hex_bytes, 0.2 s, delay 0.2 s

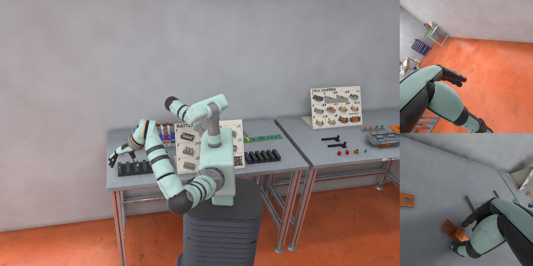R 132 1271 2021, 0 100 0, 79 0 61, 18, tips 12 18 104, 13 60 105, 5 37 62. L -266 831 1097, 0 100 0, 100 0 -5, 81, tips 13 10 103, 18 -89 104, 3 -90 105. Base. Camera 1287, 2 52 85, 100 -4 0

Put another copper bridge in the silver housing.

800800800800800800CD77FE81B8008017DC801800800800800800800800800800000800800800800800800800800800800800800
